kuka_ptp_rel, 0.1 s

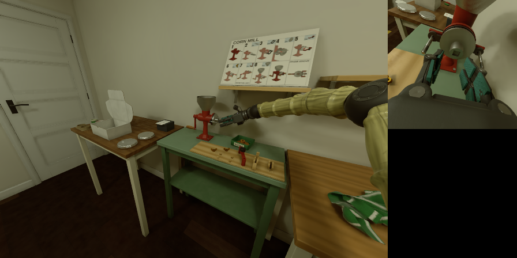R joints 130 21 25 67 36 -45 89, 1025 -129 1006, 43 78 -45, 88 -47 3, 48. Torso joints 397. Camera 144 7 1285, 93 7 -36, 8 -100 0

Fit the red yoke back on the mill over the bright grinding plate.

PTP_REL {A1 2.62, A2 -0.90, A3 -2.92, A4 2.19, A5 -2.38, A6 -0.35, A7 0.93}
